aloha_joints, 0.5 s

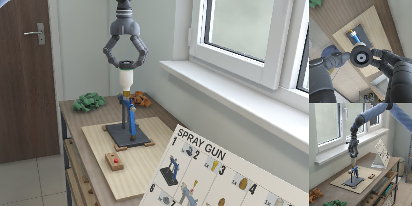R joints 131 17 -122 100 -66 33 -143, 759 -28 307, 3 -2 -100, 68 -74 4, 51, tips 0 -37 165, 15 37 166, -15 36 166. Torso joints 602. Camera 152 -1059 603, 55 76 -35, 82 -58 3
[2.279, 0.292, -2.123, 1.754, -1.156, 0.568, -2.492, 0.33, 0.000, -0.037, 0.165, 0.015, 0.037, 0.166, -0.015, 0.036, 0.166, 0.602]

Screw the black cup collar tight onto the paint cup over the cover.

[2.271, 0.295, -2.124, 1.760, -1.151, 0.557, -2.487, 0.23, 0.000, -0.026, 0.162, 0.015, 0.028, 0.164, -0.015, 0.028, 0.164, 0.602]
